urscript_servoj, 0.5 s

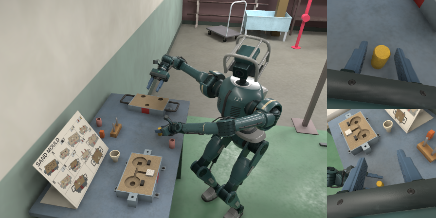R joints 140 82 -106 119 -83 62 18, 463 -300 318, 75 34 -57, 41 -91 0, 54. L joints 98 -3 -120 83 -112 3 36, 456 -237 46, 17 -84 -52, -98 -20 0, 48. Torso joints 335. Base. Camera 1174 831 1067, -47 -68 -56, -82 57 1
servoj([2.4381, 1.4360, -1.8574, 2.0815, -1.4416, 1.0806, 0.3058]) # right
rq_move(131) # right
servoj([1.7164, -0.0542, -2.0989, 1.4479, -1.9523, 0.0481, 0.6309]) # left
rq_move(143) # left
set_torso([0.335])
set_base([0.000, 0.000, 0.0000])

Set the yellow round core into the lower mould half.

rq_move(218) # left
